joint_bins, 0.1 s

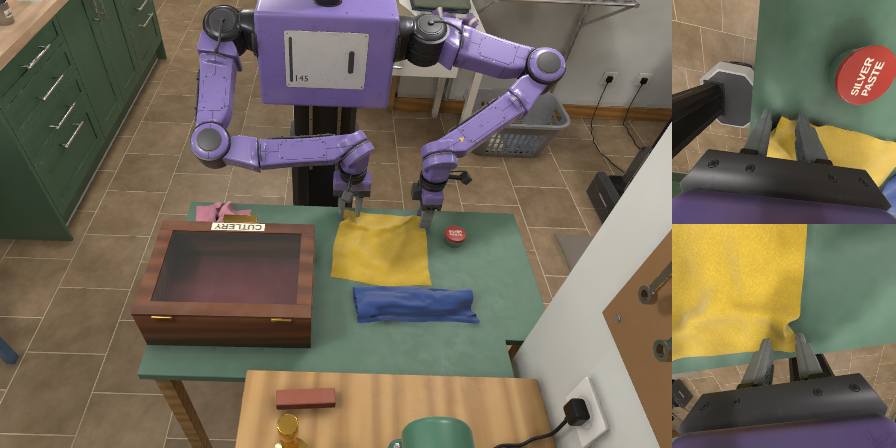R joints 56 8 89 105 -87 -113 -47, 303 76 17, 0 0 -100, 1 -100 0, 32. L joints 70 80 76 134 -93 -82 -7, 322 276 17, 0 0 -100, 100 1 0, 34. Torso joints 834. Base. Camera 1200 9 931, -68 2 -73, -1 100 4

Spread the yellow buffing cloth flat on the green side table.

128 128 128 128 127 128 128 87 128 128 128 128 127 128 128 93 128 128 128 128
